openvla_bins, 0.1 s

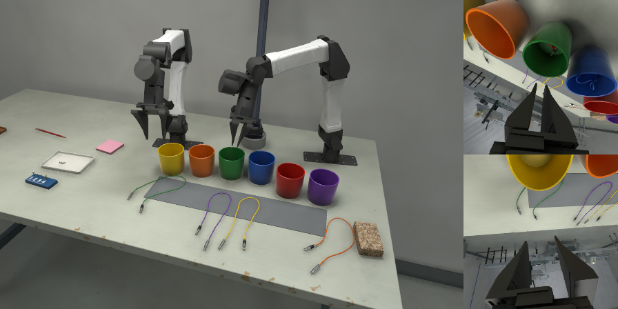R -237 -56 1006, -5 100 -3, 100 5 -4, 50. L 12 -38 1067, -22 97 5, 97 21 10, 15. Camera 691, 2 -83 -55

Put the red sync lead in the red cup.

113 128 124 127 138 135 170 121 131 133 135 126 117 51
